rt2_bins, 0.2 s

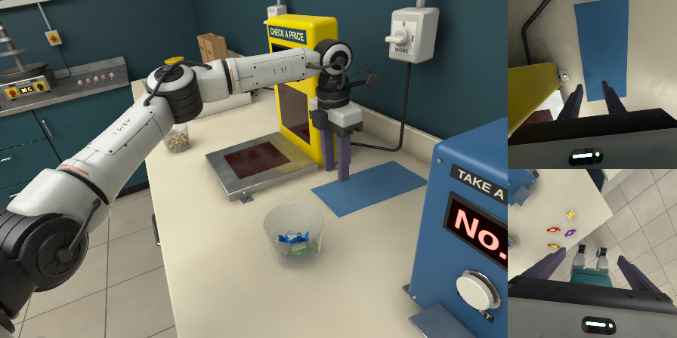R 371 34 322, 0 0 -100, 0 -100 0, 128. L 313 729 47, 2 0 -100, 71 -71 1, 46. Camera 434 116 457, -41 75 -52, 91 39 -15

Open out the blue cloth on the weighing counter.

0 128 128 128 128 128 128 0 124 128 128 127 128 128 163
